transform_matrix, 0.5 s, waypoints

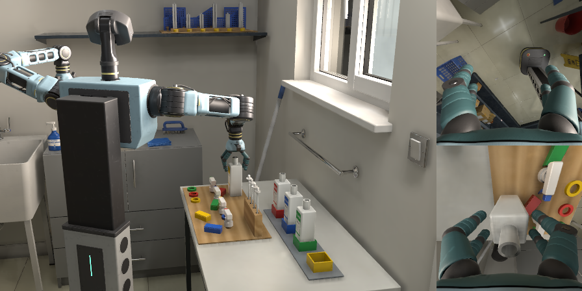R 526 -331 144, -1 0 -100, -47 88 0, 72, tips 19 -44 131, 19 44 131, -19 44 131, -19 -44 131. L 342 410 436, 0 0 -100, 0 -100 0, 112, tips 19 66 131, 19 -66 131, -19 -66 131, -19 66 131. Base. Camera -1424 -888 840, 91 30 -28, 31 -95 0
right matrix: -0.885 -0.466 -0.007 0.526 -0.466 0.885 -0.003 -0.331 0.008 0.000 -1.000 0.144; gripper: 0.072; thumb: 0.019 -0.044 0.131; index: 0.019 0.044 0.131; middle: -0.019 0.044 0.131; ring: -0.019 -0.044 0.131
left matrix: 1.000 0.000 -0.002 0.342 0.000 -1.000 -0.001 0.410 -0.002 0.001 -1.000 0.436; gripper: 0.112; thumb: 0.019 0.066 0.131; index: 0.019 -0.066 0.131; middle: -0.019 -0.066 0.131; ring: -0.019 0.066 0.131
base: 0.000 0.000 0.000

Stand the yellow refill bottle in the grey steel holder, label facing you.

right matrix: -0.884 -0.467 -0.003 0.526 -0.467 0.884 -0.004 -0.330 0.004 -0.002 -1.000 0.139; gripper: 0.048; thumb: 0.019 -0.031 0.131; index: 0.019 0.032 0.131; middle: -0.019 0.031 0.131; ring: -0.019 -0.031 0.131
left matrix: 1.000 0.000 -0.001 0.341 0.000 -1.000 -0.001 0.410 -0.001 0.001 -1.000 0.436
